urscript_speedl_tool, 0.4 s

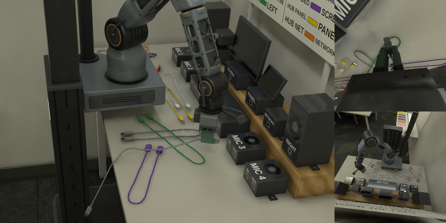R 161 800 1182, 0 100 0, -18 0 -98, 14. Base. Camera 889, 2 51 86, 100 -4 0

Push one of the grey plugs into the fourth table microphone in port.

speedl(in_tool([0.125, 0.204, 0.061, 0.02, 0.03, -0.79]), a=5)
rq_move(254)
set_base([0.000, 0.000, 0.000])
